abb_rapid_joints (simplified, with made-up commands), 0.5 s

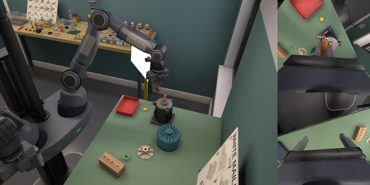R joints 2 -6 0 117 -22 70 5, 318 -289 1082, 0 0 -100, 0 100 0, 110. L joints 22 20 1 88 -21 67 -42, 443 416 1034, -1 0 -100, 48 88 -1, 15. Torso joints 547. Camera 841 -414 1751, -41 66 -63, 85 52 0
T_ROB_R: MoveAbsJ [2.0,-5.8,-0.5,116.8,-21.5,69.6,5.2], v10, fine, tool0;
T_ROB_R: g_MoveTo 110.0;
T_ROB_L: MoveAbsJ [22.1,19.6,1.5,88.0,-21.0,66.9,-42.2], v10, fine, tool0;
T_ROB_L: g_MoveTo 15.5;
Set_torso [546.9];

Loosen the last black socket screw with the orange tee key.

T_ROB_L: MoveAbsJ [13.5,19.8,-9.9,88.1,-16.6,65.6,22.4], v100, fine, tool0;
T_ROB_L: g_MoveTo 0.0;
